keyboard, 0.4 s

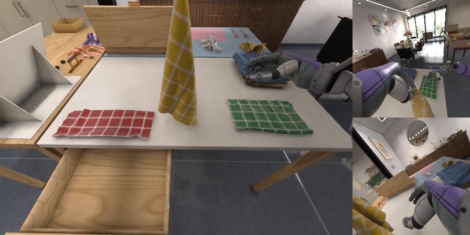R 212 211 349, -90 37 21, 23 -1 97, 45, tips 15 17 124, 21 77 125, 4 77 125, -12 78 121. L -2 -14 380, 30 92 -26, -81 10 -57, 0, tips 16 -43 122, 21 -56 126, 4 -54 124, -13 -51 122. Base. Head 0 50. Camera 1252, 0 77 64, 100 0 0

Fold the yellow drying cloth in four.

R> a4 f7 s5 e2 j1 index 0 1 0 L> d2 f1 s4 i1 e8 j1
